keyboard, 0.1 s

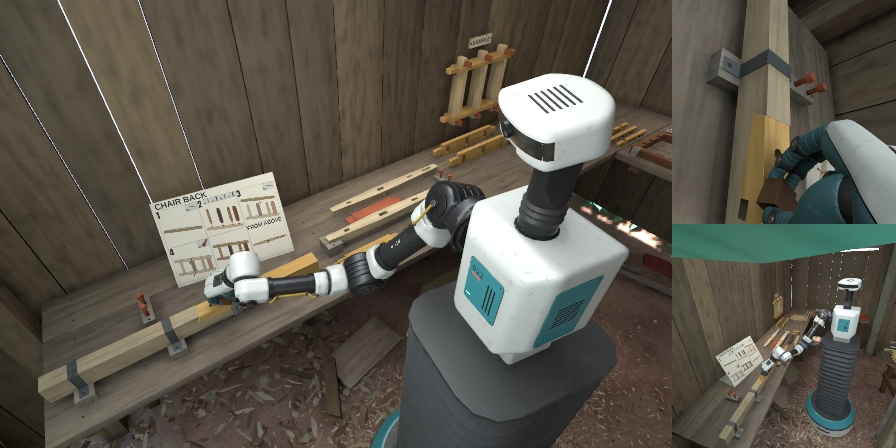R -379 904 730, -1 94 35, -100 0 -2, 19, tips 15 29 124, 24 64 125, 6 64 125, -10 40 62, -21 40 55. Base. Camera 1019, -4 65 76, 100 6 0

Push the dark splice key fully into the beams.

> d6 r6 s6 q2 x15 middle 0 -1 0 ring 0 0 -2 little 0 0 -2
